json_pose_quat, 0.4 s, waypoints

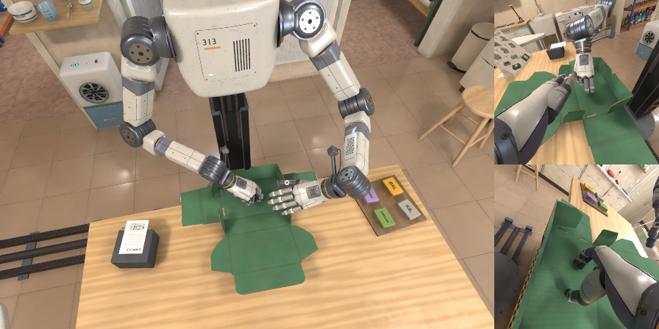R 309 -3 817, 0 0 -100, 33 94 0, 54, tips 15 14 124, 24 85 125, 6 81 125, -10 40 65, -21 39 58. L 387 160 930, -42 -4 -91, -7 100 -1, 30, tips 55 -104 74, 27 -144 96, 4 -153 102, -18 -145 97, -39 -123 85. Base. Camera 804 -64 1762, -56 8 -82, 19 98 -4
{"right": {"position": [0.309, -0.003, 0.817], "rotation": [0.000, -0.169, -0.986, 0.002], "gripper": 0.054, "thumb": [0.015, 0.014, 0.124], "index": [0.024, 0.085, 0.125], "middle": [0.006, 0.081, 0.125], "ring": [-0.010, 0.040, 0.065], "little": [-0.021, 0.039, 0.058]}, "left": {"position": [0.387, 0.160, 0.930], "rotation": [0.214, 0.031, -0.976, 0.014], "gripper": 0.030, "thumb": [0.055, -0.104, 0.074], "index": [0.027, -0.144, 0.096], "middle": [0.004, -0.153, 0.102], "ring": [-0.018, -0.145, 0.097], "little": [-0.039, -0.123, 0.085]}, "base": [0.000, 0.000, 0.000]}

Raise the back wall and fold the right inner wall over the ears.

{"right": {"position": [0.307, -0.007, 0.806], "rotation": [0.003, -0.167, -0.986, 0.005], "gripper": 0.057, "thumb": [0.015, 0.012, 0.124], "index": [0.024, 0.083, 0.125], "middle": [0.006, 0.083, 0.125], "little": [-0.021, 0.039, 0.057]}, "left": {"position": [0.446, 0.136, 0.926], "rotation": [0.300, -0.028, -0.953, 0.014], "thumb": [0.055, -0.103, 0.075]}}
